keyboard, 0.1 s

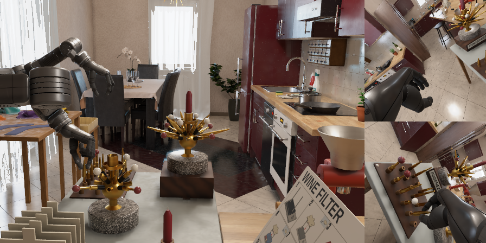R -312 394 1181, 12 94 -32, 93 0 36, 0, tips 15 37 124, 16 58 126, 6 44 68, -10 40 60, -21 39 54. L -331 208 1577, 9 100 1, -99 9 -9, 26, tips 15 -26 125, 21 -67 125, 4 -67 125, -12 -67 122, -28 -70 109. Base. Camera 1391, 0 20 98, 100 -2 0

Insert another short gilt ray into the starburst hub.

R> d2 r18 s3 k2 q1 L> x1
